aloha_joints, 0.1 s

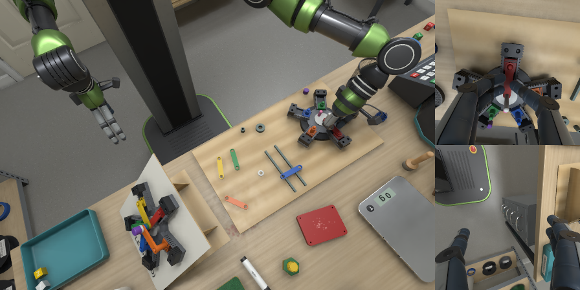R joints 0 -43 129 0 -109 0, 192 -221 104, 29 0 -96, 96 0 29, 126, tips 0 -75 146, 12 74 147, -12 74 147. L joints 23 17 69 36 -100 69, 528 345 63, 1 2 -100, 1 -100 -2, 7, tips 0 12 145, 12 -11 146, -12 -11 146. Torso joints 709. Base. Camera 685 -86 697, -40 15 -90, 50 86 -8
[0.406, 0.294, 1.198, 0.637, -1.744, 1.201, 0.05, 0.000, 0.012, 0.145, 0.012, -0.011, 0.146, -0.012, -0.011, 0.146, 0.005, -0.745, 2.247, 0.000, -1.901, -0.005, 1.00, 0.000, -0.075, 0.146, 0.012, 0.074, 0.147, -0.012, 0.074, 0.147, 0.709, 0.000, 0.000, 0.000]

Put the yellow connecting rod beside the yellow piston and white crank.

[0.406, 0.297, 1.194, 0.637, -1.744, 1.200, 0.07, 0.000, 0.014, 0.146, 0.012, -0.013, 0.146, -0.012, -0.013, 0.147, 0.005, -0.744, 2.247, 0.000, -1.901, -0.005, 1.00, 0.000, -0.075, 0.146, 0.012, 0.074, 0.147, -0.012, 0.074, 0.147, 0.709, 0.000, 0.000, 0.000]
